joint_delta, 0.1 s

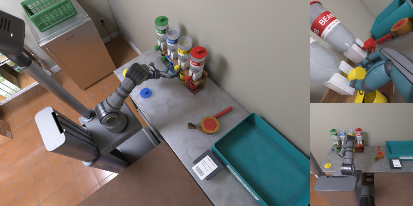R joints 5 52 33 114 46 -92 67, 570 61 168, 100 7 1, 7 -99 -15, 25, tips 12 19 104, 17 57 105, 3 57 105. Torso joints 586. Base. Camera 133 -492 1082, 17 42 -89, 81 -58 -12

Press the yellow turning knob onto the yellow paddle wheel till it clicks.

R499507495475495516488485t504532487i500479493m501491497 B500500500
